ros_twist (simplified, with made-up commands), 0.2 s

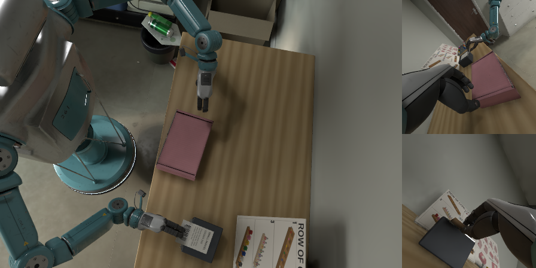R 579 -314 885, 89 -14 -44, 43 -7 90, 0, tips 15 43 124, 22 53 126, 4 54 125. L 551 136 953, 3 -14 -99, -24 96 -14, 31, tips 15 -24 124, 21 -69 125, 4 -70 126. Base. Camera 564 -303 1919, 1 31 -95, 98 21 8

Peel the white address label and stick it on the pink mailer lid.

right_twist: {linear: {x: 0.017, y: -0.002, z: 0.076}, angular: {x: 0.04, y: 0.33, z: 0.00}}
right_gripper: {position: 0.000}
right_thumb: {thumb_x: 0.000, thumb_y: 0.000, thumb_z: 0.000}
right_index: {index_x: 0.000, index_y: 0.000, index_z: 0.000}
right_middle: {middle_x: 0.000, middle_y: 0.000, middle_z: 0.000}
left_twist: {linear: {x: 0.000, y: 0.000, z: 0.000}, angular: {x: 0.00, y: 0.00, z: 0.00}}
left_gripper: {position: 0.031}
left_thumb: {thumb_x: 0.000, thumb_y: 0.000, thumb_z: 0.000}
left_index: {index_x: 0.000, index_y: 0.000, index_z: 0.000}
left_middle: {middle_x: 0.000, middle_y: 0.000, middle_z: 0.000}
cmd_vel: {linear: {x: 0.000, y: 0.000}, angular: {z: 0.00}}
